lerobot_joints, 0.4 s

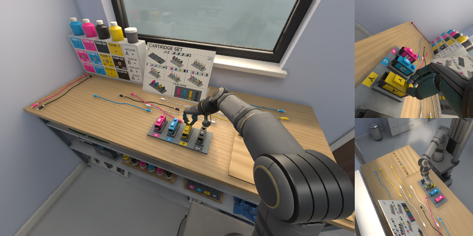R joints -38 15 -14 97 45 48 -75, 440 290 77, 4 3 -100, 26 97 4, 6, tips 12 30 104, 21 48 105, 5 50 106. Torso joints 380. Base. Camera 15 188 553, 65 25 -72, 36 -93 0
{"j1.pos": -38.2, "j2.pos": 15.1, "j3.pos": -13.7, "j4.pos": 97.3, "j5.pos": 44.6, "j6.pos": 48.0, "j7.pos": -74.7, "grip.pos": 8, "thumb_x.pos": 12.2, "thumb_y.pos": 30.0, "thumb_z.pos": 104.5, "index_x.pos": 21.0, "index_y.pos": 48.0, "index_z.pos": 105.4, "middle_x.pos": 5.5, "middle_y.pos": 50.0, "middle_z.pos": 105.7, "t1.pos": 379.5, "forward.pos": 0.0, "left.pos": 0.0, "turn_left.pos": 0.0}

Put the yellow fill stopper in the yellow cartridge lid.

{"j1.pos": -38.2, "j2.pos": 15.1, "j3.pos": -13.7, "j4.pos": 97.4, "j5.pos": 44.6, "j6.pos": 48.0, "j7.pos": -74.8, "grip.pos": 21, "thumb_x.pos": 11.9, "thumb_y.pos": 23.6, "thumb_z.pos": 104.5, "index_x.pos": 20.9, "index_y.pos": 55.3, "index_z.pos": 105.4, "middle_x.pos": 5.4, "middle_y.pos": 56.2, "middle_z.pos": 105.7, "t1.pos": 379.5, "forward.pos": 0.0, "left.pos": 0.0, "turn_left.pos": 0.0}
